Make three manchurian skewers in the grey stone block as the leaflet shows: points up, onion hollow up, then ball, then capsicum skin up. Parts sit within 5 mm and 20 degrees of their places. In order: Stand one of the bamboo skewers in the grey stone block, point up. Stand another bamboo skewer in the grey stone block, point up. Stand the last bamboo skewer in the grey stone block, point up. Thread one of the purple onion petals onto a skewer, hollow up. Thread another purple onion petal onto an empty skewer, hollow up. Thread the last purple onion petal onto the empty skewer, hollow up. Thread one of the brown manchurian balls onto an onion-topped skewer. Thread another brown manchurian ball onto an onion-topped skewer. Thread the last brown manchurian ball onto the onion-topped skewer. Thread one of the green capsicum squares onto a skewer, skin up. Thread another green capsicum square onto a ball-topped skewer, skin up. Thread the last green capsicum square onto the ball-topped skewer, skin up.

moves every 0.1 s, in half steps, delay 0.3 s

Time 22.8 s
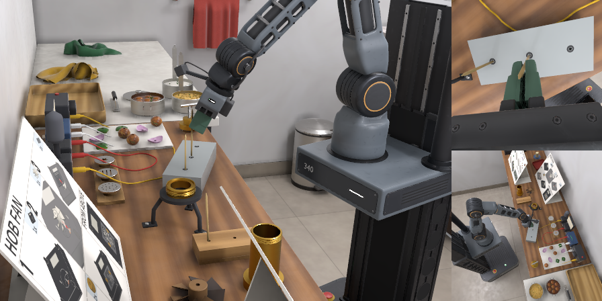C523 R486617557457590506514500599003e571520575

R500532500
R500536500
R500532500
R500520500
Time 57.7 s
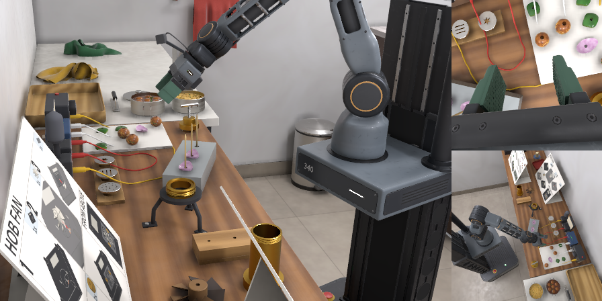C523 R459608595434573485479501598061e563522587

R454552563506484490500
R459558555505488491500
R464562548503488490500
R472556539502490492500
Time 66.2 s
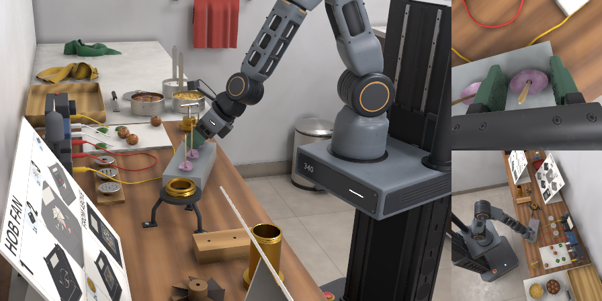C523 R483632576437576515524500597055e560523577

R518434497501500503500
R509432501501502503500
R483432513501506503500
R454438526501508503500
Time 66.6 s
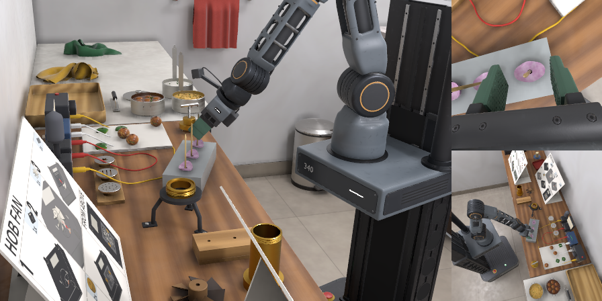C523 R486623575438577515524500597055e571519578

R426460537502510501500
R408482543501512498500
R400500545501512498500
R400510545502510501500
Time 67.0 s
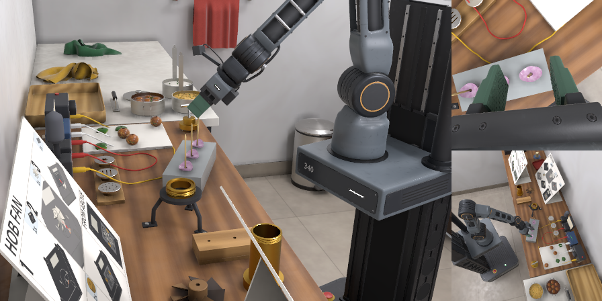C523 R483609577437575517527500596055e580518580

R406522543501510503500
R412532540499510502500
R420544535500508500500
R427552531501506498500
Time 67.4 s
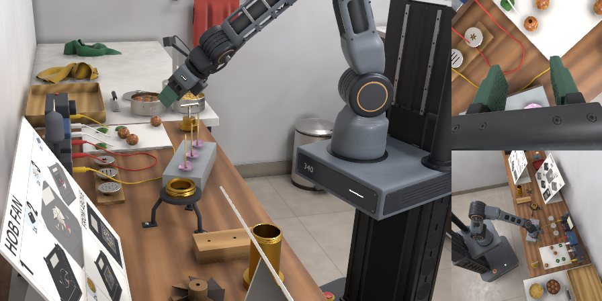C523 R464608586439576523534499594055e564522580

R438560528499506497500
R448564524498506499500
R458562519498504499500
R469552512498502499500
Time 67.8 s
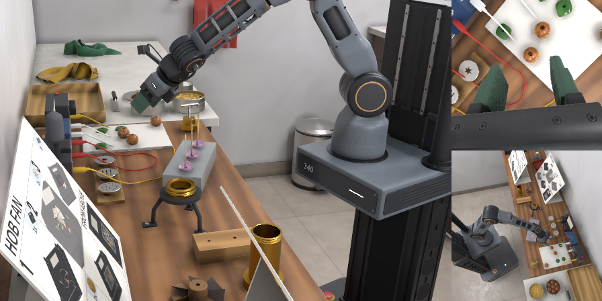C523 R447616593441576526540500592055e547530581

R484532507
R495512501500500500500
hold
hold
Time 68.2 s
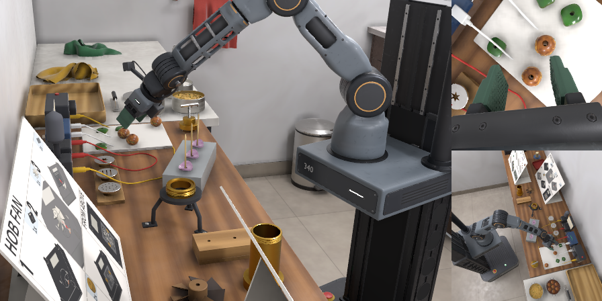C523 R438628597443578527543500590055e535539583

R503520499500500500497
R504540498
R504550498
R503542499501500498497
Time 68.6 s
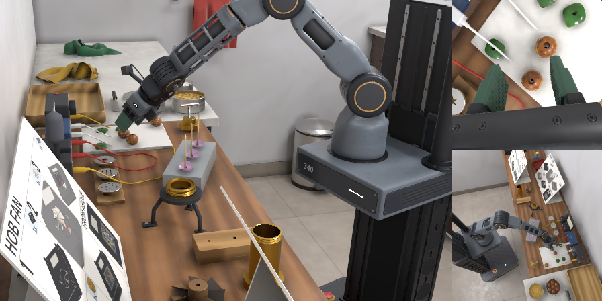C523 R437630597443578527543500590055e534540583

R503526499
R501510498500500500497
hold
R500498500
